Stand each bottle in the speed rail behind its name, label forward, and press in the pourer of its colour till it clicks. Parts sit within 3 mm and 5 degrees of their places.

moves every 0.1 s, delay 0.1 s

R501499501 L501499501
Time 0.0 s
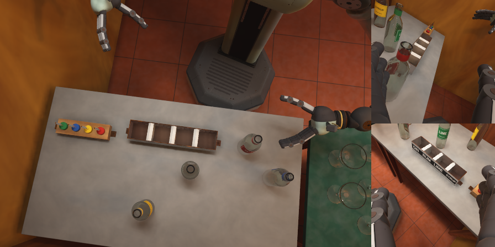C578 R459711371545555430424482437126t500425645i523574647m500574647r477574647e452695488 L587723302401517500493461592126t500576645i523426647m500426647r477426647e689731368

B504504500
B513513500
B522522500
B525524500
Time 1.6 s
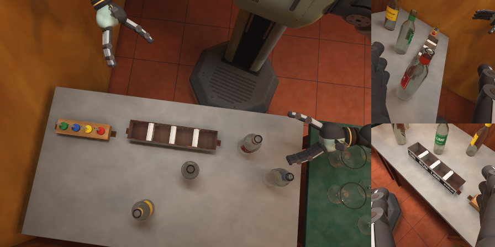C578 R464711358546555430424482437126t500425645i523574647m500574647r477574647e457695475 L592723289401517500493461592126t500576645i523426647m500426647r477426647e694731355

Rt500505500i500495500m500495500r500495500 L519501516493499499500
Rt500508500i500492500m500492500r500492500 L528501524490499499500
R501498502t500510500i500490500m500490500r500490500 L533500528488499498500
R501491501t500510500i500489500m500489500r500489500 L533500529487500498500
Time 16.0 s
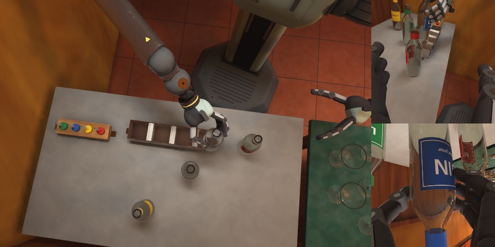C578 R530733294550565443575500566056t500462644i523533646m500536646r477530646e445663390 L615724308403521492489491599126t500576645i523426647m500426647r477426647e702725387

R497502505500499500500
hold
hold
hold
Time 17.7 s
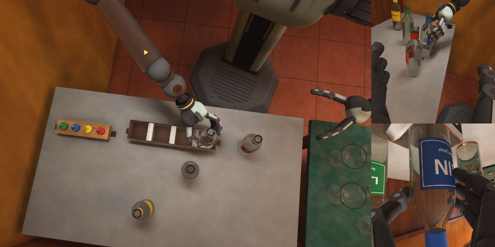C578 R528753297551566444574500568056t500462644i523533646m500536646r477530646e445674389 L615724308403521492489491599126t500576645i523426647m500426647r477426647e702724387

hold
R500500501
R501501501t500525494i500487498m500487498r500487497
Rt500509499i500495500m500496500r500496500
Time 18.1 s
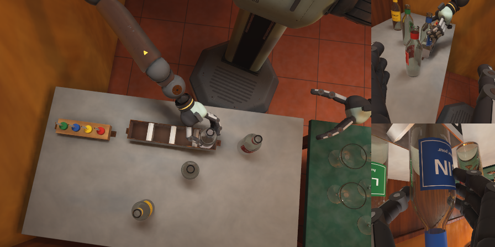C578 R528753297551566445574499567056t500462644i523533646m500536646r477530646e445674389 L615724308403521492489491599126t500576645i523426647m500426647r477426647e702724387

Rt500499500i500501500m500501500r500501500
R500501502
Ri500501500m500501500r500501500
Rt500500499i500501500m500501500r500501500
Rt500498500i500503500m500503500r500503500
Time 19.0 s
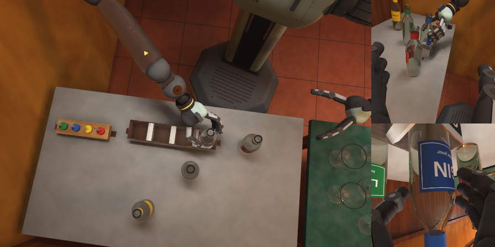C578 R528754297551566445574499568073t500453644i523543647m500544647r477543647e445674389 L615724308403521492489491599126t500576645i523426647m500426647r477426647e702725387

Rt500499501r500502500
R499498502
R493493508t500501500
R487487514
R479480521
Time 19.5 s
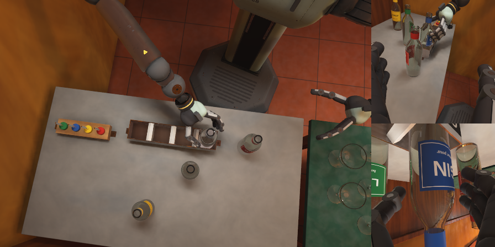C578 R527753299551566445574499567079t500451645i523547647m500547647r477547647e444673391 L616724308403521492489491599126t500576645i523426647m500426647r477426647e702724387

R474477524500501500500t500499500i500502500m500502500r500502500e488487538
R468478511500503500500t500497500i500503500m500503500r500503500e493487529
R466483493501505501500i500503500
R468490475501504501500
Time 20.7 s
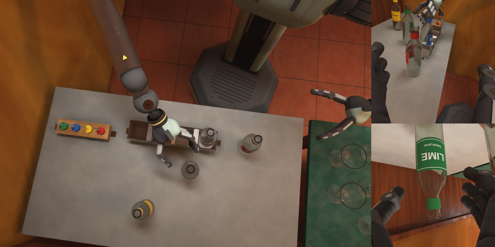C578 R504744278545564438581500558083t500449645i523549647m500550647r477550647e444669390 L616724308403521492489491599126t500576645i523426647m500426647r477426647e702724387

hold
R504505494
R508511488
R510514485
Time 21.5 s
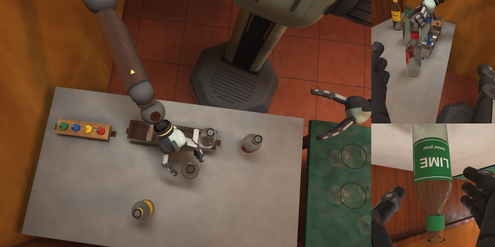C578 R509751271545564437581500558081t500450645i523549647m500549647r477549647e449674381 L616724308403521491489491599126t500576645i523426647m500426647r477426647e702724387

R506508492i500499500
R504504495t500510499i500493500m500493500r500493500
Rt500498500i500498500m500499500r500499500
Rt500501500i500498500m500498500r500498500
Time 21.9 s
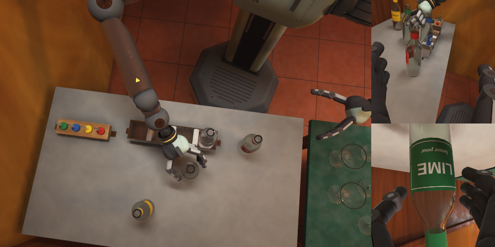C578 R512755267545564437581500558076t500453645i523547646m500547647r477547647e452677377 L616724308403521492489491599126t500576645i523426647m500426647r477426647e702724387

Rt500511499i500492500m500492500r500492500
Rt500501500i500498500m500499500r500498500
Rt500504500i500496500m500496500r500496500
Ri500495500m500496500r500496500
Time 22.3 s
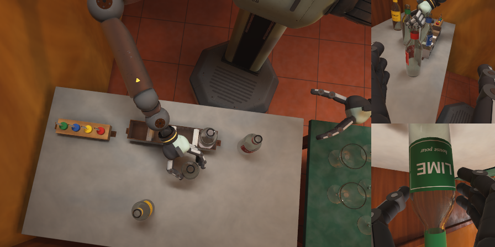C578 R512755267544564437581500558063t500460645i523540647m500541647r477540647e452677377 L616724308403521492489491599126t500576645i523426647m500426647r477426647e702724387

Rm500495500r500495500
Rt500499500i500495500m500495500r500495500
Rt500499500i500495500m500495500r500495500
Ri500495500m500499500r500495500
Ri500501500r500495500
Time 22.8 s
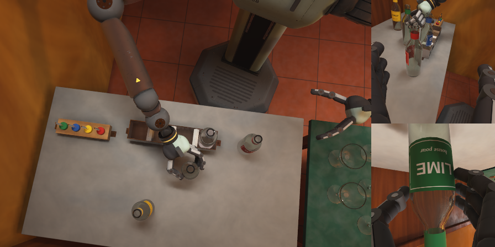C578 R512755267545564437581500558061t500459645i523536647m500537647r477536647e452677377 L616724308403521492489491599126t500576645i523426647m500426647r477426647e702724387

Ri500501500m500501500r500495500
Rr500495500
Rr500495500
Rt500505500i500497500m500497500r500497500
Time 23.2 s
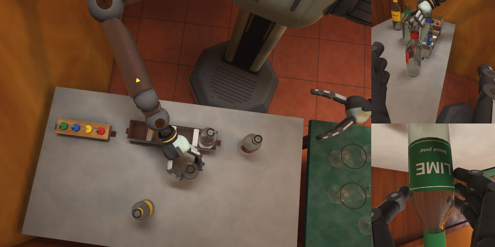C578 R512755267545564437581500558061t500458645i523536647m500537647r477531647e452677377 L616724308403521492489491599126t500576645i523426647m500426647r477426647e702724387

Rt500518497i500491498m500491498r500492498
Rt500529493i500485497m500485497r500486496
Rt500532491i500484497m500483497r500483495
R500497502t500533490i500482496m500482496r500482495
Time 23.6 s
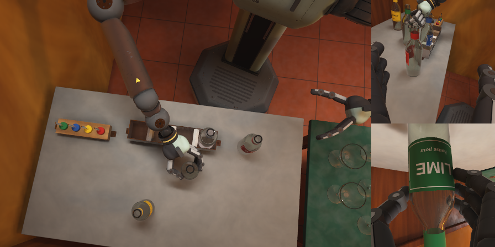C578 R512755267544564437581500558056t500461645i523534646m500535646r477529647e452677377 L616724308403521492489491599126t500576645i523426647m500426647r477426647e702724387

R499486503500501500500
R497473505500502500500t500532491
R491464513499506500500m500481496r500482495e490479517
R484464523499510500500
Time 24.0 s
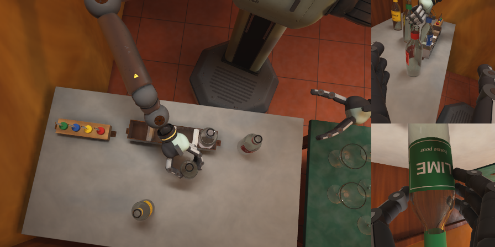C578 R511748268543564436583500556056t500462644i523534646m500535646r477529646e450674378 L615724308403521492489491599126t500576645i523426647m500426647r477426647e702724387

R477467531500514499500
R474473536500517499500
R472480538500517500500
R472485538500516500500e488494541
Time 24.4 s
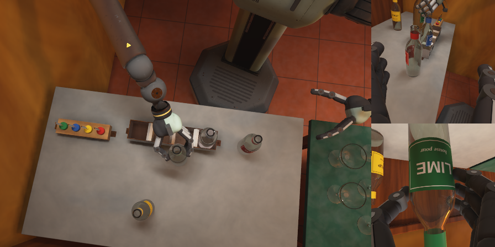C578 R500735282527564428593500536056t500462644i523533646m500535646r477529646e443667394 L615724308403521492490491599126t500576645i523426647m500426647r477426647e702724387

R472494540501515500500e490498541
R475503540502513500500e493501536
R478506536502511500500
R484505527501508500500
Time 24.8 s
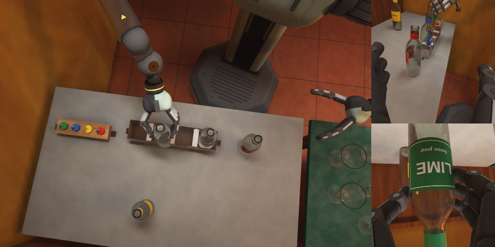C578 R488734299511565425599500514056t500462644i523533646m500535646r477529646e438666412 L615724308403521492489491599126t500576645i523426647m500426647r477426647e702724387

R492503515
hold
R500499500
hold
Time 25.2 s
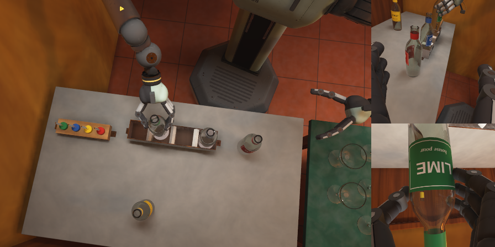C578 R485736304508565425600499510056t500462644i523533646m500535646r477529646e437667419 L615724308403521492489491599126t500576645i523426647m500426647r477426647e702724387

hold
hold
R501503501501499501500
R502509500
R501515500
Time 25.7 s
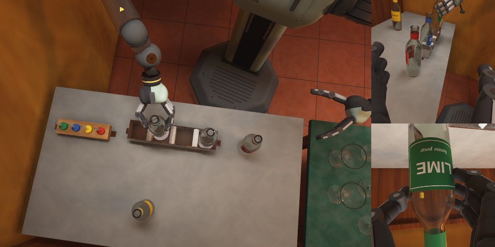C578 R485736304508566425599500510056t500462644i523533646m500535646r477529646e438667419 L615724308403521492489491599126t500576645i523426647m500426647r477426647e702724387

R500518500
R500522501
R500523502
R500520502
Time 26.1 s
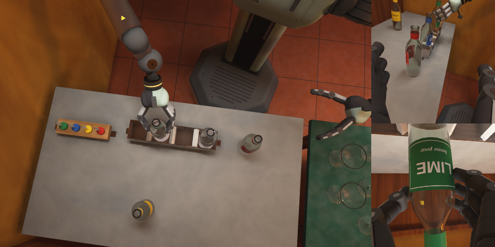C578 R485745303508566426599500510056t500462644i523533646m500535646r477529646e438671416 L615724308403521492489491599126t500576645i523426647m500426647r477426647e702724387

R501514501
R501510501e500501495
R500508501
R500503501
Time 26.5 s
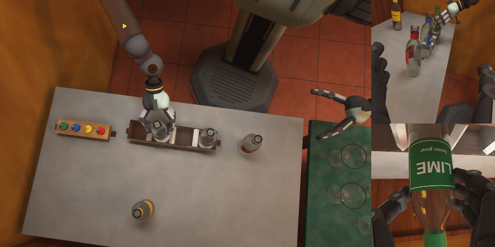C578 R485753303508566426599500510056t500462644i523533646m500535646r477529646e438674415 L615724308403521492489491599126t500576645i523426647m500426647r477426647e702724387

hold
hold
hold
R500501501t500524495i500487498m500486498r500486497
Rt500508499i500495499m500495499r500495499
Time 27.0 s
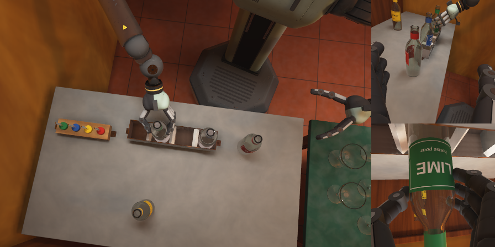C578 R485754303508566425599500510056t500461644i523533646m500535646r477529646e438674415 L615724308403521492489491599126t500576645i523426647m500426647r477426647e702724387

Rt500499500i500501500m500501500r500501500
hold
Ri500501500m500501500r500501500
Rt500501500i500501500m500501500r500501500
R501500501t500498500i500503500m500503500r500503500
Rt500494500i500509500m500507500r500510500
Rt500489500i500511500m500510500r500518500
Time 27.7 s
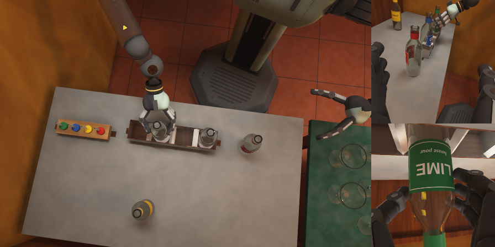C578 R485754303508566426599500510062t500458645i523536646m500538646r477532647e438674414 L615724308403521492489491599126t500576645i523426647m500426647r477426647e702724387

Ri500510500r500515500
Rt500495500r500509500
Rt500500501
R500498503t500502500
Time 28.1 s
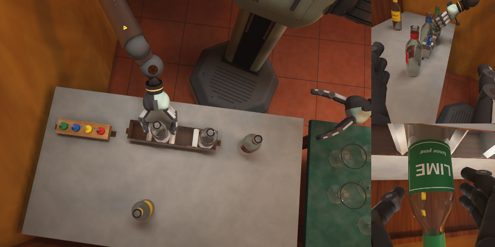C578 R485754303508566426599500510079t500449645i523547646m500546646r477547647e438674414 L615724308403521492489491599126t500576645i523426647m500426647r477426647e702724387

R499492511
R498484521
R498475525
R499468520501500500500t500498500i500502500m500502500r500502500
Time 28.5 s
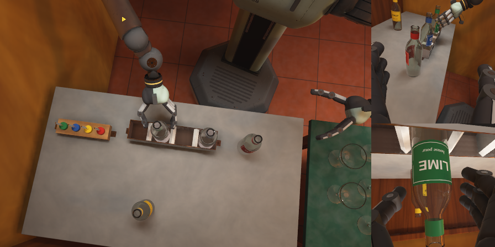C578 R484749309508566426599500510078t500451645i523547646m500547646r477547647e437674420 L615724308403521492490491599126t500576645i523426647m500426647r477426647e702724387

R503471494502501500500t500497500i500503500m500503500r500503500
R507477465502503500500m500503500
R510485451502506500500e508480438
R511488449501509500500e513481436
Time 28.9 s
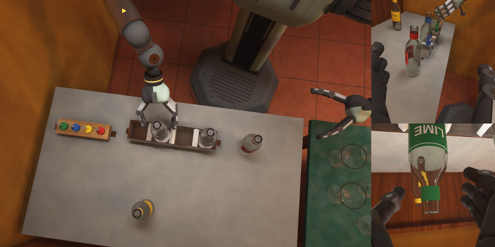C578 R486738302505568427600500507082t500449645i523549646m500549646r477549647e438668417 L615724308403521491489491599126t500576645i523426647m500426647r477426647e702724387

R511489451499512500500e518487437
R512492453498513500500e523490439
R508497452497513500500e526496442
R502500451497513500500e527501450
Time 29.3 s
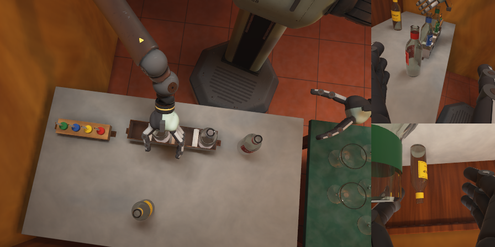C578 R490735280492567426599500489083t500449645i523550646m500550646r477550647e445662390 L615724308403521491489491599126t500576645i523426647m500426647r477426647e702725387

R494505452497513500500e526507458
R486509454496511501500e524511463
R478513458495509502500
R473515462495508502500
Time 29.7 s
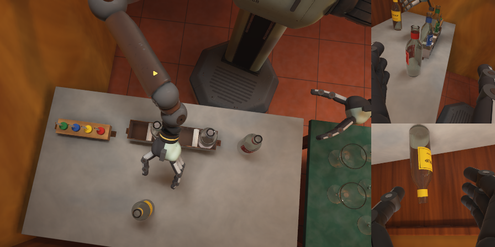C578 R486738258478563426596500472083t500449645i523550646m500550646r477550647e457664371 L616724308403521491489491599126t500576645i523426647m500426647r477426647e702724387

R474513471495506501500
R478511479496503501500
R487506490498501501500
hold
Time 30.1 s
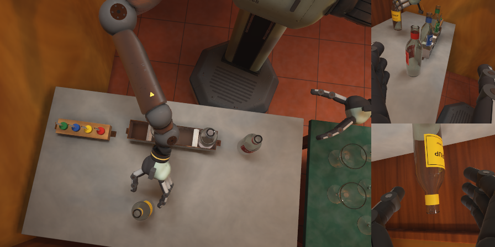C578 R477744245472559424594500465083t500449645i523550646m500550646r477550647e462671364 L615724308403521491489491599126t500576645i523426647m500426647r477426647e702724387

hold
R499500502
R498501501
R495506495
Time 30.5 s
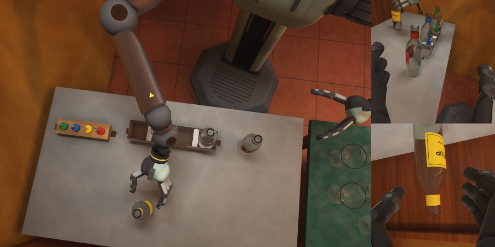C578 R476744245471558424594500465083t500449645i523550646m500550646r477550647e462671363 L616724308403521491489491599126t500576645i523426647m500426647r477426647e702724387

R492511488e510506491
R491514485
R491514484t500503500i500498500m500498500r500499500
R493514486t500504500i500495500m500495500r500495500
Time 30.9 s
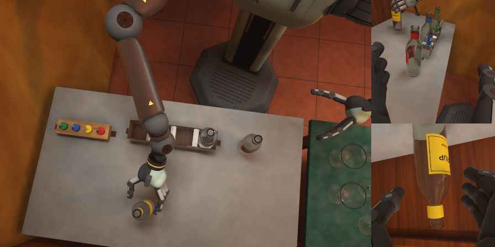C578 R473749239471559424593500465083t500449645i523550646m500550646r477550647e465674360 L616724308403521491489491599126t500576645i523426647m500426647r477426647e702724387

R494511488t500509500m500496500r500497500
R494510490t500501500i500498500m500499500r500499500
R495508491t500501500i500499500m500499500r500498500
R497504496t500507500i500494500m500494500r500494500
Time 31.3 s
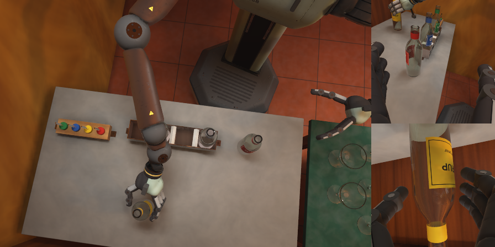C578 R471754234472559424594500465075t500454645i523546646m500546646r477547647e470679356 L616724308403521492489491599126t500576645i523426647m500426647r477426647e702724387

Rt500498500i500499500m500499500r500499500
Rt500502500i500498500m500498500r500499500
Rt500501500i500498500m500499500r500499500
R500499501t500505500i500495500m500495500r500495500
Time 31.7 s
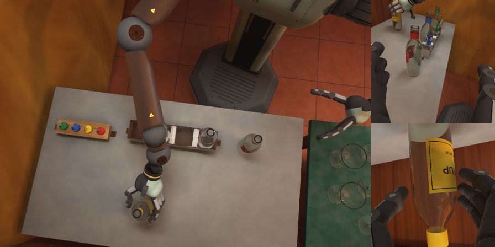C578 R470755233472558424594500465071t500455645i523543646m500544646r477544647e472680355 L616724308403521492489491599126t500576645i523426647m500426647r477426647e702724387

Ri500495500
Rt500505500i500495500m500495500r500495500
Rt500505500i500495500m500495500r500495500
Rt500505500i500495500m500495500r500495500
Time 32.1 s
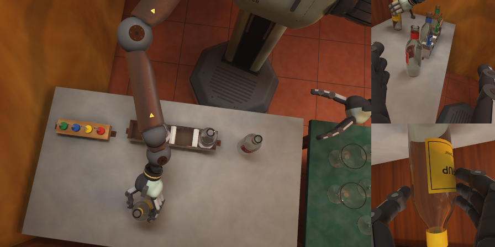C578 R470755233472558424594500465062t500459645i523538646m500539646r477539647e472680355 L616724308403521492489491599126t500576645i523426647m500426647r477426647e702724387

Rt500499500i500495500m500500501r500495500
Rt500499500i500500501m500501500r500495500
Ri500501500r500495500
Rr500495500
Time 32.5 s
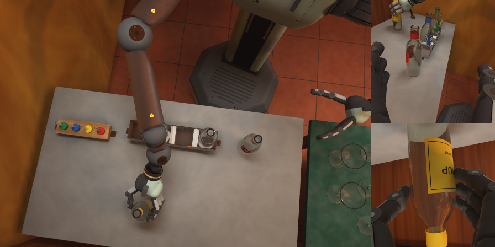C578 R470755233472558424594500465062t500459645i523536647m500539647r477534647e472680355 L616724308403521492489491599126t500576645i523426647m500426647r477426647e702724387

Rt500501500i500499500m500499500r500499500
Rt500513498i500493499m500493499r500494499
Rt500525494i500487498m500487498r500488497
Rt500533490i500483496m500483497r500483495
R499497502t500531491r500483496
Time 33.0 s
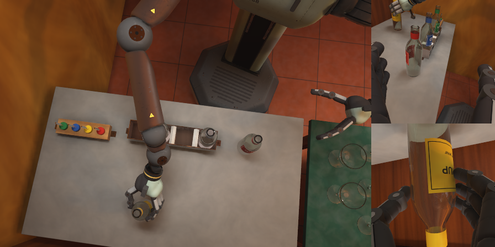C578 R470755233472558424594500465058t500461645i523535646m500537646r477533647e472680355 L616724308403521492489491599126t500576645i523426647m500426647r477426647e702724387

R499485502t500532491i500481496m500482497r500481496
R499472504500498500500
R499466510499492500500e482477514
R497469519499486500500e473475523
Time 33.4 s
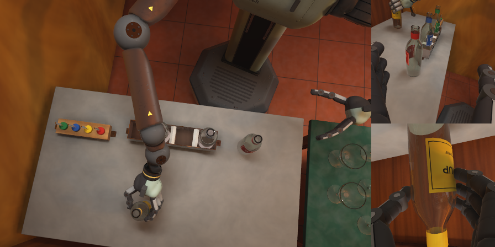C578 R470750233473559424594500466057t500463644i523535646m500537646r477532647e470677357 L615724308403521492489491599126t500576645i523426647m500426647r477426647e702724387

R495476525499483500500
R494483528499482500500
R494488531500481500500
R494489532500481500500
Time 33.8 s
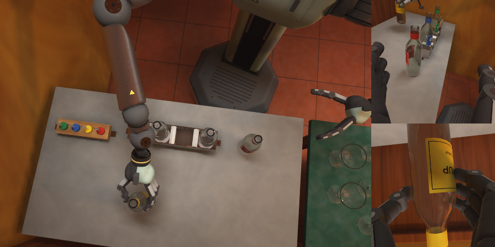C578 R469740243491558419599500489057t500462644i523535646m500537646r477532647e457668370 L615724308403521492490491599126t500576645i523426647m500426647r477426647e702725387

R494491535500481500500
R494491537499481500500
R493493538500481500500e484495533
R493493537500481501500e488494528
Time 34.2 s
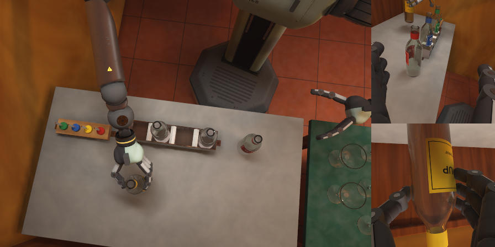C578 R467736257514558420599500517057t500462644i523534646m500537646r477532647e447666386 L615724308403521492489491599126t500576645i523426647m500426647r477426647e702725387

R494495538500481501500e490494527
R494496539501481500500e491501525
R494497539501481500500e492505524
R494498539500481500500
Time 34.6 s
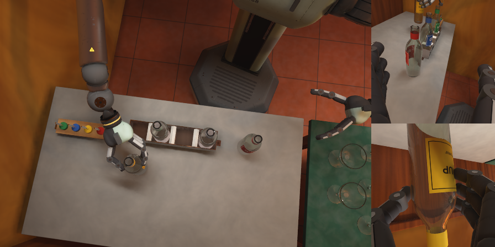C578 R464735274535559427590500544057t500462644i523534646m500537646r477532647e442664399 L615724308403521492489491599126t500576645i523426647m500426647r477426647e702724387

R494499539501481501500
R494500539501481501500e497501513
R494501538501481501500
R494502538501481500500
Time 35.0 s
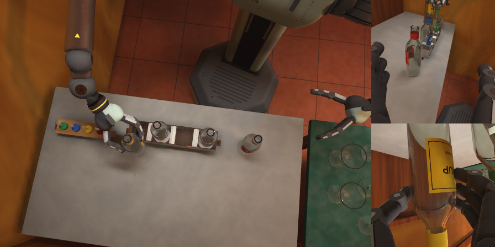C578 R462735293556560443571501570057t500462644i523534646m500537646r477532647e439664409 L615724308403521492490491599126t500576645i523426647m500426647r477426647e702724387

R495501532500484500500e499500504
R497501526500488501500e501500501
R499500515501493501500e500499499
Re501499496
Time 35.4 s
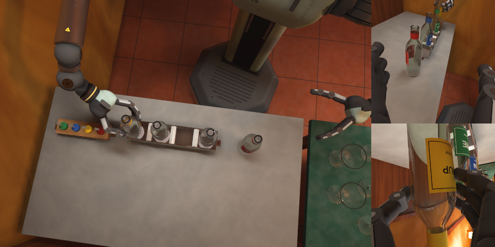C578 R460736305566560455556501583057t500462644i523534646m500537646r477532647e439664411 L615724308403521491489491599126t500576645i523426647m500426647r477426647e702725387

hold
hold
hold
hold
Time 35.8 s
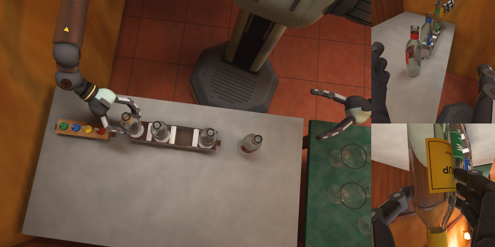C578 R460736306567561457554500584057t500462644i523534646m500537646r477532647e439664410 L615724308403521492489491599126t500576645i523426647m500426647r477426647e702724387

hold
R501499501
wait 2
R501498501
hold
R502501501500499499500
R503505501500498497500
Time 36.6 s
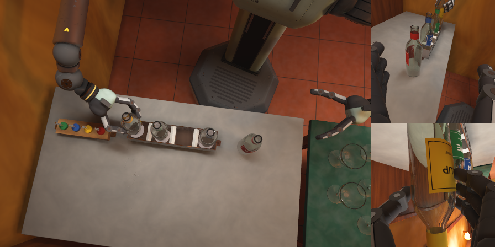C578 R460736306567561457554500584057t500462644i523534646m500537646r477532647e439664410 L615724308403521492489491599126t500576645i523426647m500426647r477426647e702724387

R503511501500497497500
R502516501
R501520501500500500500
R500523502
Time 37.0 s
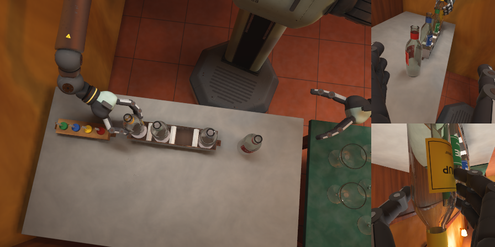C578 R461742306570558459551498586057t500462644i523534646m500537646r477532647e439668407 L615724308403521491489491599126t500576645i523426647m500426647r477426647e702724387

R500522502
R500516501
R501511500
R501509501
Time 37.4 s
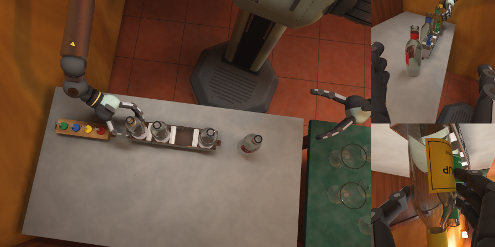C578 R461751306570558459552498586057t500462644i523534646m500537646r477532647e439671405 L615724308403521492489491599126t500576645i523426647m500426647r477426647e702724387

R500506501
R500501501
hold
hold
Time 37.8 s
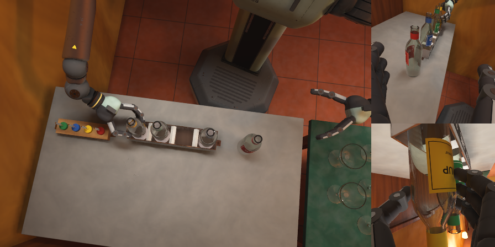C578 R461754306570558459552498586057t500462644i523534646m500537646r477532647e440673404 L615724308403521492489491599126t500576645i523426647m500426647r477426647e702724387

R501500501t500516497i500490499m500491499r500490498
Rt500501500i500499500m500499500r500499500
Rt500499500i500501500m500501500r500501500
hold
Rt500501500i500501500m500501500r500501500
Rt500500499i500501500m500502500r500501500
Rt500496500i500506500m500505500r500506500
Rt500492500i500509500m500508500r500514499
Rt500489500i500510500m500509500r500514499
